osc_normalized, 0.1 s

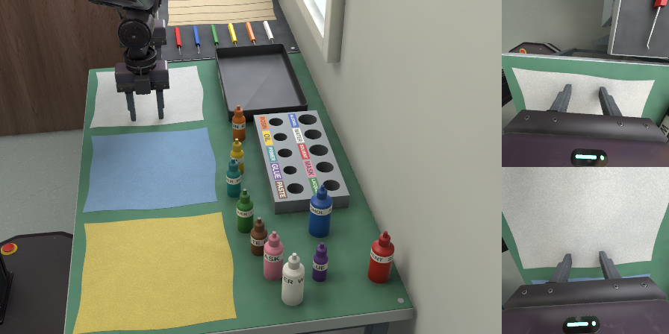R 381 0 816, 0 0 -100, 100 0 0, 50. L 381 201 817, 0 0 -100, 100 0 0, 50. Base. Camera 459 -1223 1610, 10 78 -62, 99 -13 -1

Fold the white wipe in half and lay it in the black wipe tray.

[0.000, 0.000, 0.000, 0.000, 0.000, 0.000, 0.09, 0.000, -0.001, -0.006, 0.000, 0.000, 0.000, 0.09, 0.000, 0.000, 0.000]
